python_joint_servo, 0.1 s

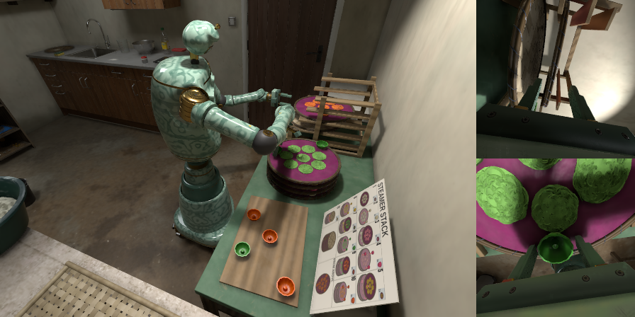R joints 80 36 -86 103 -132 105 -126, 437 -143 131, -12 4 -99, -36 -93 1, 70. L joints 19 29 0 84 119 -42 22, 614 303 191, 84 -55 0, 0 -1 100, 50. Torso joints 326. Base. Camera 193 -1078 837, 4 78 -62, 100 -8 -4
right.servo_j([1.388, 0.635, -1.509, 1.800, -2.299, 1.840, -2.193])
right.gripper.move(0.070)
left.servo_j([0.338, 0.498, -0.004, 1.473, 2.084, -0.735, 0.387])
left.gripper.move(0.050)
torso.move(0.326)
base.move(0.000, 0.000, 0.000)

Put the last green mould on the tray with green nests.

right.servo_j([1.424, 0.644, -1.503, 1.820, -2.279, 1.869, -2.197])
